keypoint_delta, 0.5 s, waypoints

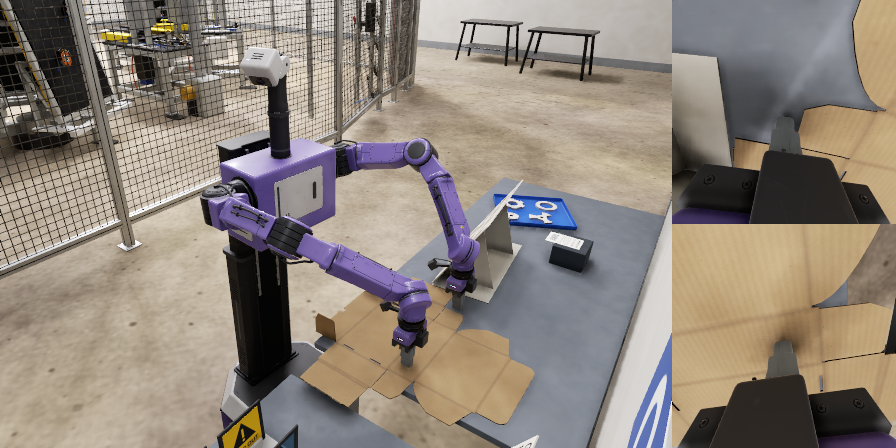R 190 937 972, -1 100 0, -62 0 -79, 0. L 378 936 1210, 5 100 7, -61 9 -78, 0. Base. Camera 1733, 0 47 88, 100 0 0

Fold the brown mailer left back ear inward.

R500507500500500500500500500 L491495489501500499501500499 B500500500
